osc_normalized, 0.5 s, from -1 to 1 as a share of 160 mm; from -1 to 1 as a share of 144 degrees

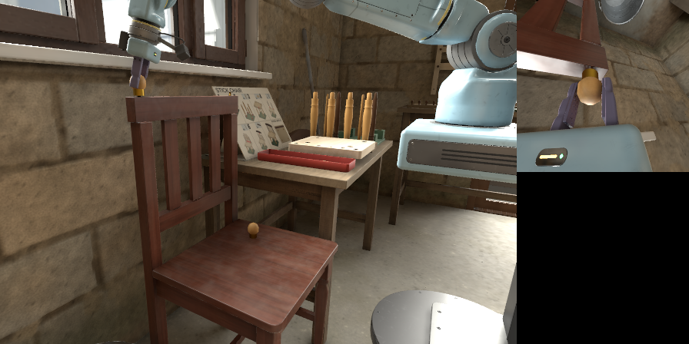R 703 404 907, 18 17 -97, -55 83 5, 32. Camera 115 872 892, 49 -83 -25, -86 -51 1

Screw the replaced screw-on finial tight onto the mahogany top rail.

[0.093, 0.004, 0.019, 0.079, 0.047, -0.359, 0.35]
